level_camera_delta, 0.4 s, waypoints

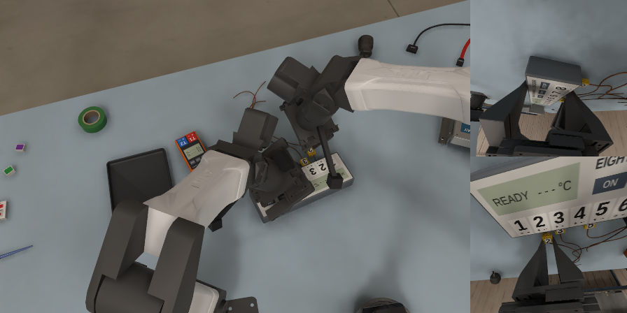R 90 794 467, -13 94 32, -92 0 -39, 15. L 16 795 360, 50 84 22, -40 0 92, 70. Camera 1670, -7 87 49, 100 8 0

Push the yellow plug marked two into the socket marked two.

R502497495500500501490 L500500500500500500494
